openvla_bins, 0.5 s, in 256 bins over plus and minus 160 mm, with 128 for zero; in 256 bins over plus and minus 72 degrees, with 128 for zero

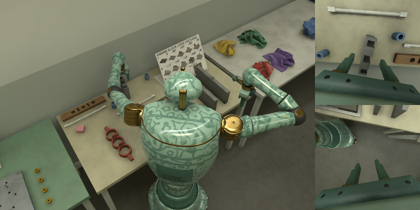R 500 -18 1458, 6 65 76, 54 -66 52, 42. L -255 -182 1843, 5 65 76, -91 35 -24, 74. Base. Camera 2221, -4 -65 -76

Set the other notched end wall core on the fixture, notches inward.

128 128 128 128 128 128 97 130 138 141 128 128 129 171 128 128 128
